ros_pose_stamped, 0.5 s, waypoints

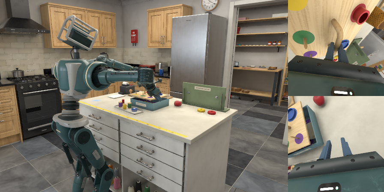R 492 -335 132, 64 -1 -77, -15 -98 -12, 30. L 653 -100 143, 42 -37 -83, 89 0 45, 13. Base. Camera -676 -1271 512, 71 66 -23, 68 -73 0
right_pose: {position: {x: 0.4918, y: -0.3345, z: 0.1323}, orientation: {x: -0.936, y: 0.089, z: -0.340, w: 0.029}}
right_gripper: {position: 0.0301}
left_pose: {position: {x: 0.6530, y: -0.0999, z: 0.1430}, orientation: {x: 0.707, y: 0.644, z: 0.034, w: 0.289}}
left_gripper: {position: 0.0134}
base: {forward: 0.0000, left: 0.0000, turn_left: 0.000}

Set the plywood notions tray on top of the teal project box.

right_pose: {position: {x: 0.4916, y: -0.3340, z: 0.1331}, orientation: {x: -0.936, y: 0.089, z: -0.340, w: 0.029}}
left_pose: {position: {x: 0.6553, y: -0.1088, z: 0.1396}, orientation: {x: 0.702, y: 0.648, z: 0.038, w: 0.293}}
left_gripper: {position: 0.0077}
